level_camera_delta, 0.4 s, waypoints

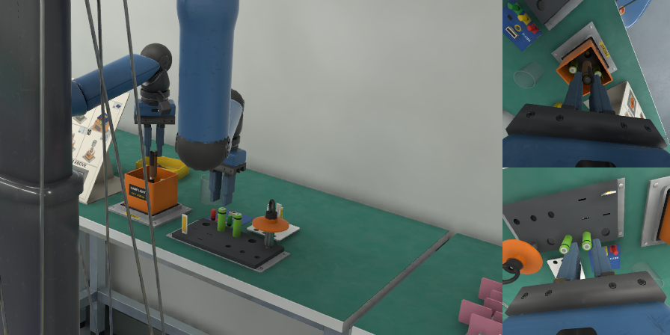R -22 665 1619, 0 100 0, -82 0 57, 24. L -194 596 1721, 0 100 0, -98 0 -19, 17. Base. Camera 765, 2 34 94, 100 -7 0

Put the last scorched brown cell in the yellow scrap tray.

R500500500500500500500 L514487566512493506490
